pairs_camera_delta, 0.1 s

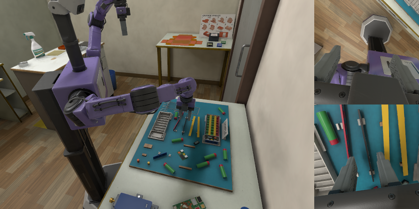R 160 74 984, 5 81 59, 95 13 -27, 38. L -186 -418 974, 5 81 59, 19 57 -80, 94. Base. Camera 723, -5 -81 -59

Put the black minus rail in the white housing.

R: position x=+2 y=+8 z=+6 rotation rx=+0.0 ry=-0.1 rz=-0.1 grip=-10 | L: position x=+0 y=+0 z=+0 | base forward=+0 left=+0 turn_left=+0.0
